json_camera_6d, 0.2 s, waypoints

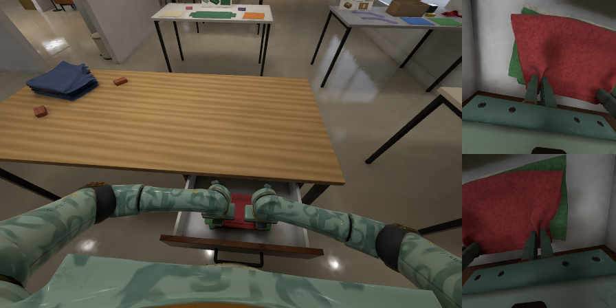R 102 259 649, 0 55 84, 100 6 -4, 8. L -41 250 655, 1 55 83, 100 5 -5, 8. Base. Camera 1421, 0 -60 -80
{"right": {"position": [0.102, 0.259, 0.649], "rotation": [0.069, -0.833, 0.548, 0.998, 0.057, -0.039], "gripper": 0.008}, "left": {"position": [-0.041, 0.250, 0.655], "rotation": [0.075, -0.832, 0.549, 0.997, 0.055, -0.052], "gripper": 0.008}, "base": [0.000, 0.000, 0.000]}

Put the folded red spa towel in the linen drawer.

{"right": {"position": [0.104, 0.262, 0.651], "rotation": [0.069, -0.834, 0.548, 0.998, 0.056, -0.039], "gripper": 0.004}, "left": {"position": [-0.040, 0.252, 0.657], "rotation": [0.077, -0.833, 0.548, 0.997, 0.057, -0.053], "gripper": 0.004}, "base": [0.000, 0.000, 0.000]}
